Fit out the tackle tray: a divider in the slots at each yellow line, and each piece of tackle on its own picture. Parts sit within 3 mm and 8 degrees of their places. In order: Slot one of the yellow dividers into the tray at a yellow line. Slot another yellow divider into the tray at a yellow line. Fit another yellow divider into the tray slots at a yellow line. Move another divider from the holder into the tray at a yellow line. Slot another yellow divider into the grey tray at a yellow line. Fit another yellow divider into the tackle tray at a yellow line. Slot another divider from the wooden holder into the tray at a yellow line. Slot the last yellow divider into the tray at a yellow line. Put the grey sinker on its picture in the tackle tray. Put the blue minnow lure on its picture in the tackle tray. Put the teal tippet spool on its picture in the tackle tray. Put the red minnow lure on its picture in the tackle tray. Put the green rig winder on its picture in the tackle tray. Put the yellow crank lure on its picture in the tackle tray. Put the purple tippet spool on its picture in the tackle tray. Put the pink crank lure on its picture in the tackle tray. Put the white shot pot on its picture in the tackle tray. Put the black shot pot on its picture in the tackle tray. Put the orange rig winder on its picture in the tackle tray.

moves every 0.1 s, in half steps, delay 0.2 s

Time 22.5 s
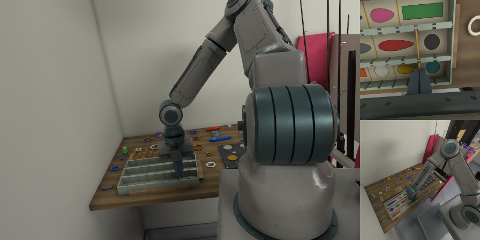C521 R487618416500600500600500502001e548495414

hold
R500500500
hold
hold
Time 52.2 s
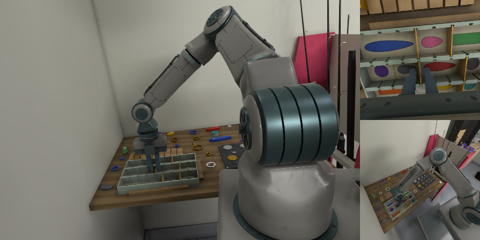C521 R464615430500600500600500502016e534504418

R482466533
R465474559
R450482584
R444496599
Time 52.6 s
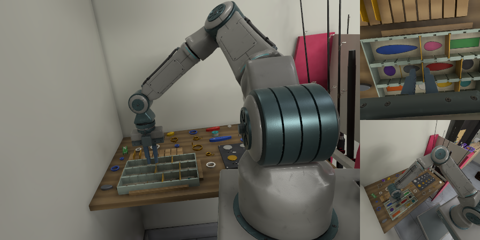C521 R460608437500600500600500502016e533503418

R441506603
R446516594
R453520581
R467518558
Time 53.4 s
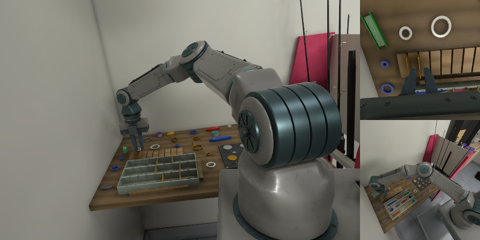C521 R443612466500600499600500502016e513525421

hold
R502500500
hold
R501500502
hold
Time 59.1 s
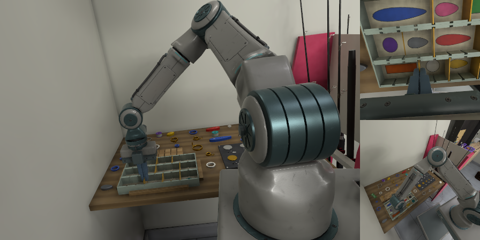C521 R457616415500600500600500502001e525501416

R502512500500500500515
hold
hold
hold
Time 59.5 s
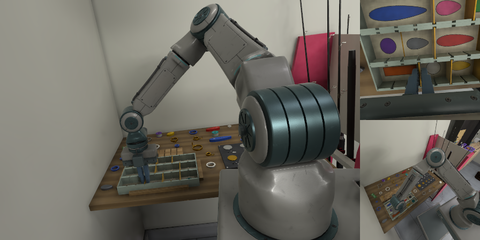C521 R457618415500600500600500502016e524503417

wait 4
R498500500
hold
hold
hold
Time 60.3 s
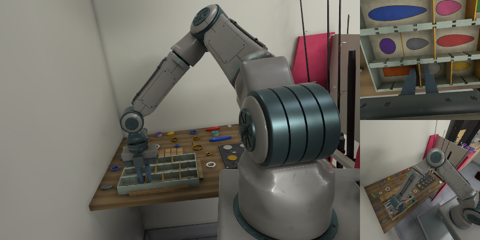C521 R457619415500600500600500502016e524503417

R500492500
R500484500
R500474500
R500468502
R494462515
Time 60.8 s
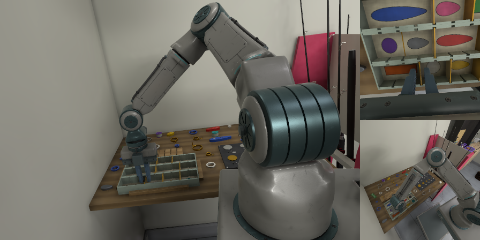C521 R457616415500600500600500502016e525501416

R487460534
R476468564
R465480590
R457492605
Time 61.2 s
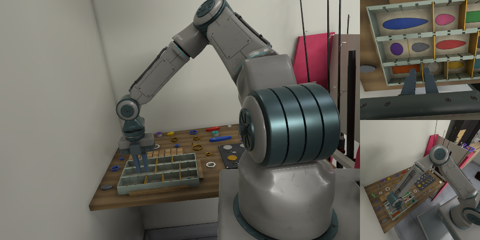C521 R454608423500600500600500502016e527499416

R456500611
R455508613
R458516611
R460520601
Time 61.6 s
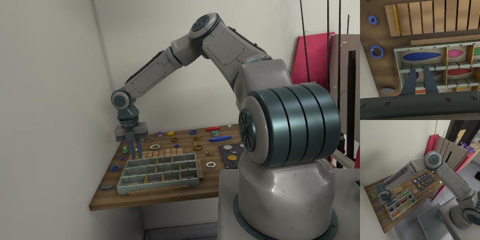C521 R445607445500600500600500502016e520511419

R464520586
R474518562
R485512537
R493506519
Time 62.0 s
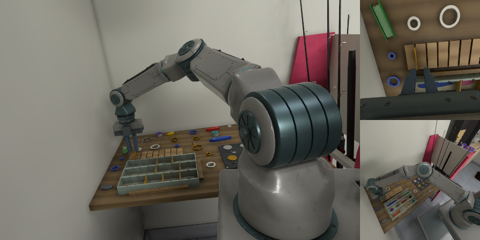C521 R438611463500600499600500502016e509525420

hold
hold
hold
hold
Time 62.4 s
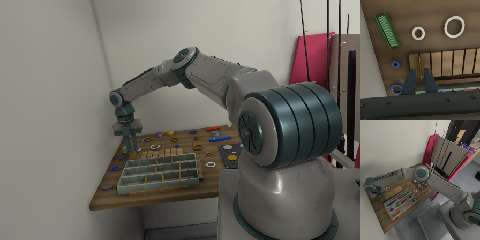C521 R437612466500600500600500502016e507527419

hold
R502510500
R502520500
R500526500
R498526500
R500518500
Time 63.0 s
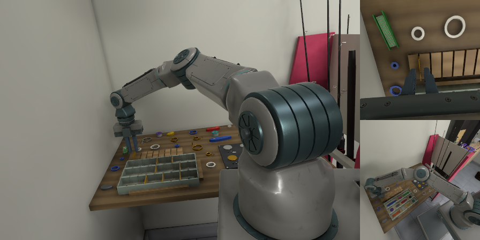C521 R437614466500600500600500502016e507528420

R500510500
hold
R500502500
R500500500500502500484
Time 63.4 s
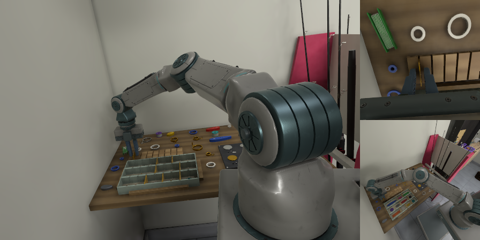C521 R437618466500600500600500502016e506531420

hold
R500498500500500500500
hold
hold
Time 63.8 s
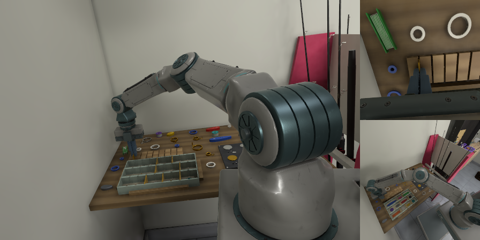C521 R437618466500600500600500501001e506531420

hold
R500488500
R500476500
R499460498
R499454496
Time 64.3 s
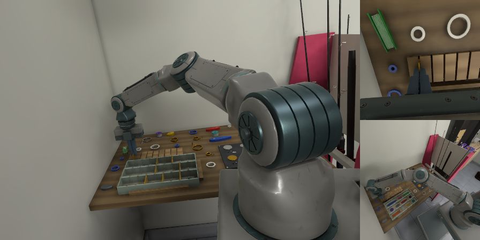C521 R437616466500600500600500502001e506530420

R504458484
R512468468
R521476441
R531484417
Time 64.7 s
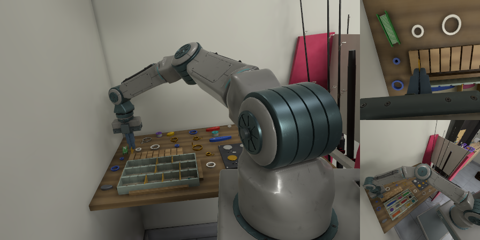C521 R438607463500600500600500502001e510522420

R535496400
R536506396
R532516403
R529520417
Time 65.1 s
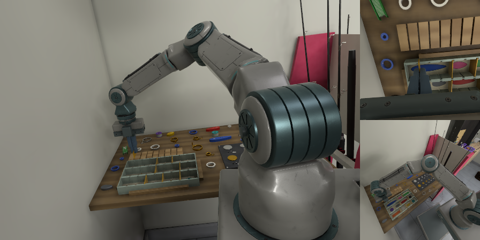C521 R445606443500600501600500502001e521509419

R521518441
R513514464
R506506485
R503502495
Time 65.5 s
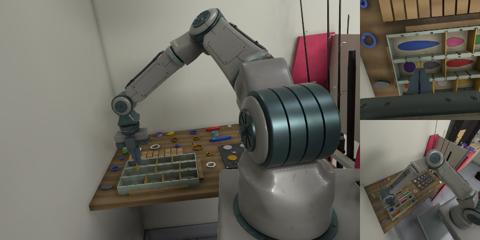C521 R449609431500600501600500502001e523505418

hold
hold
hold
R496504501
R494506500
